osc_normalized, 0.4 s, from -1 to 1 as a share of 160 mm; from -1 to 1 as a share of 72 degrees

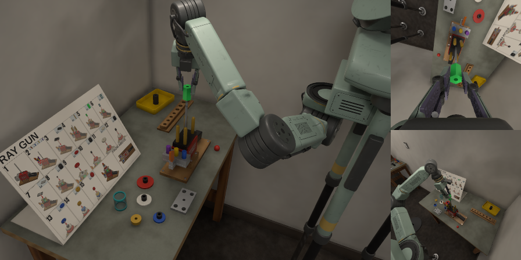R 622 121 1100, 10 -26 -96, 94 35 0, 24. Base. Camera 244 870 1571, 33 -72 -61, -89 -45 6

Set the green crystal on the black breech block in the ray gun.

[0.001, -0.002, -0.042, 0.000, 0.000, 0.000, 0.72, 0.000, 0.000, 0.000]
